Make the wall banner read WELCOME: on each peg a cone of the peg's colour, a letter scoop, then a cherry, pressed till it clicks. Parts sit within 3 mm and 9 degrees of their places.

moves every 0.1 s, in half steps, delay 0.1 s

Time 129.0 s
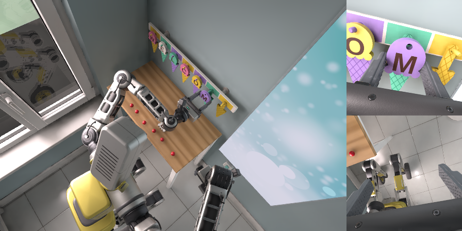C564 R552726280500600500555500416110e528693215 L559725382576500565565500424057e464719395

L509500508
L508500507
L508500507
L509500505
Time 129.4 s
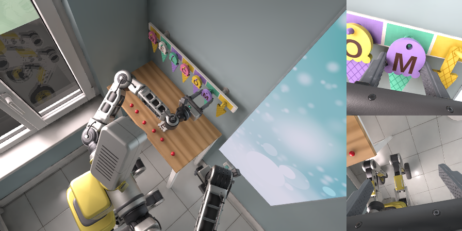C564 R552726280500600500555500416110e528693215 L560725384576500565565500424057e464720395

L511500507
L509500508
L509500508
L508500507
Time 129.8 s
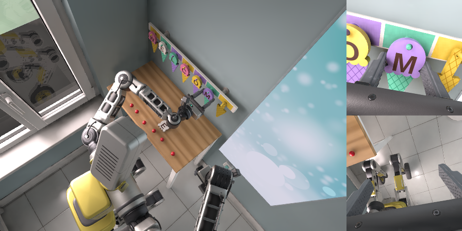C564 R552726280500600500555500416110e528693215 L562725385576500565565500424057e465720395

hold
hold
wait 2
L500500500499500498510
hold
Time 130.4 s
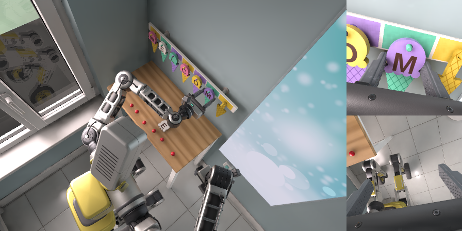C564 R552726280500600500555500416110e528693215 L563725386576500565565500424057e465721395

L497500500500500500500
L482504486500500503500e492488499
L461508469495500506500e486484498
L440524458483500518500e481486502
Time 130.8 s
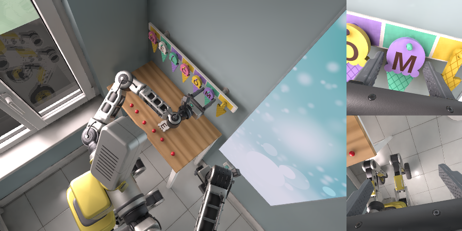C564 R552726280500600500555500416110e528693215 L562725385576501565565500424067e465720395

L423544453472500532500e476488506
L419560461465500543500e473490508
L424570470463500547500
L430574481461500548500
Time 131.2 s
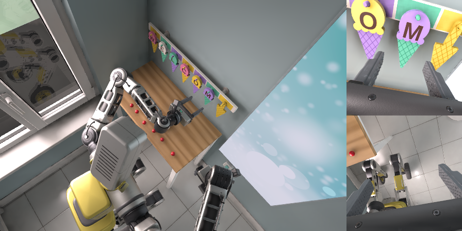C564 R552726280500600500555500416110e528693215 L547733376574527562564500424067e460717397

L433576486460500549500
L436578489458498548500
L438578492458498548500
L439578494460500549500e478528520
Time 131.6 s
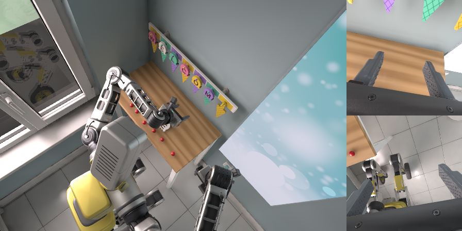C564 R552726280500600500555500416110e528693215 L532749372557567548565500424067e455721401

L439578494461500548500e479530519
L442582494460500546500e483536518
L446586496460500546500
L455586497465500543500
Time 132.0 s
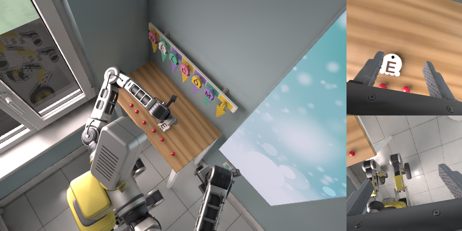C564 R552726280500600500555500416110e528693215 L519766371529593524564500424067e450728405

L466582496471500535500
L479564496478500524500
L490542497487500515500
L497522500
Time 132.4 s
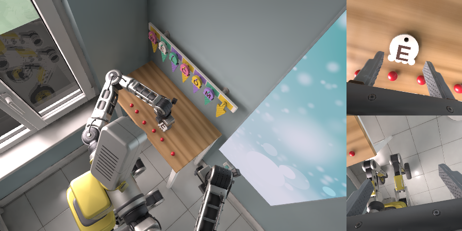C564 R552726280500600500555500416110e528693215 L512783370503600502564500424067e450737407

hold
hold
hold
L500512500
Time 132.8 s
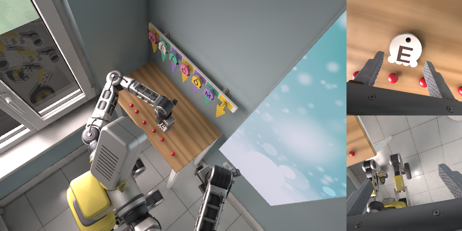C564 R552726280500600500555500416110e528693215 L511786370500600500564500423067e450739408

L500524500
L500532500
L500532500
L500528500
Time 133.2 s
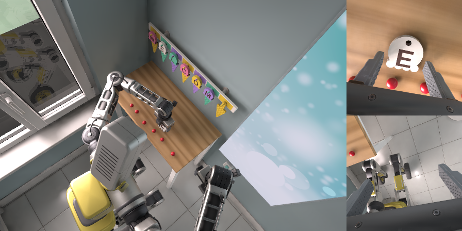C564 R552726280500600500555500416110e528693215 L511791370500600500564500424067e450741408

L500518500
L500508500
hold
hold
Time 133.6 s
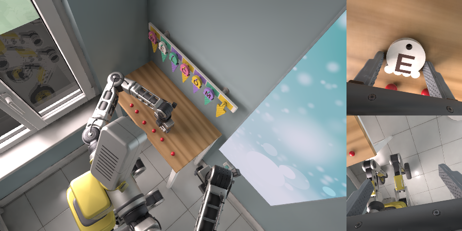C564 R552726280500600500555500416110e528693215 L511794370500600500564500424067e450743408

L500500500498500501460
L500500500498500501460
L500500500500500500460
L500500500500500500490
L502486499502500499490
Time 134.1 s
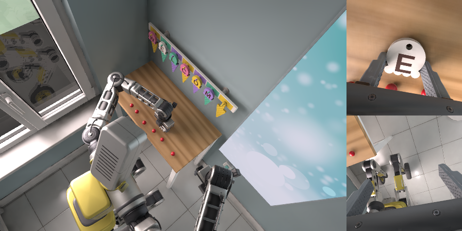C564 R552726280500600500555500416110e528693215 L511794370500600500564500424057e450743408

L504462499504500495490
L516436498512500486500e502462493
L533418497523500474500e510448487
L549412492531500465500e521446481
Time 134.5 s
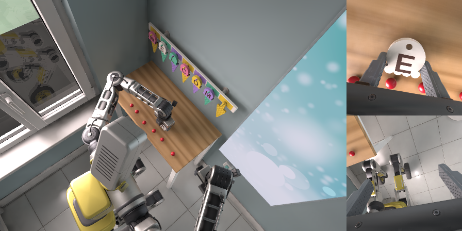C564 R552726280500600500555500416110e528693215 L513787370505600504564500424057e450739408

L561418488533500461500e530450477
L566426487534500459500
L569432487535500457500
L570434489535500457500
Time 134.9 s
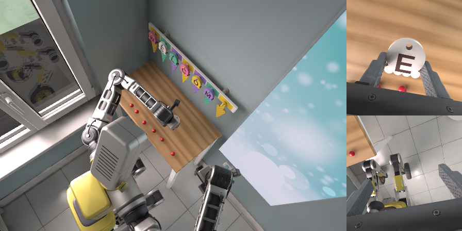C564 R552726280500600500555500416110e528693215 L525769368531591527565500424057e456728403

L570436489535500457500
L567436488535500457500
L567436488535500457500e536468462
L569434487535500457500e537468459
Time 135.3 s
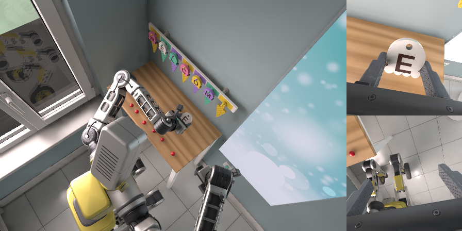C564 R552726280500600500555500416110e528693215 L540755365556567548565500424057e465721396

L570432486535500457500
L570430489535500457500
L572426492535500460500
L570426496532502463500e531486461
